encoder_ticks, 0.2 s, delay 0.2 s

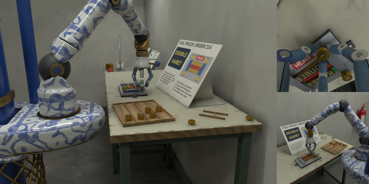R joints -18 35 31 96 -21 55 -143, 428 315 50, -1 0 -100, -94 -34 1, 32, tips 0 -24 147, 20 12 146, -21 12 147. Torso joints 506. Base. Camera 236 -938 359, 13 96 -26, 99 -14 -2
1843,2451,2400,3142,1805,2671,424,32,0,-24,147,20,12,146,-21,12,147,506,0,0,2048

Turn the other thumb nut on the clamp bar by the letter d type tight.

1836,2450,2390,3142,1812,2669,462,21,0,-18,147,16,10,146,-15,9,147,506,0,0,2048
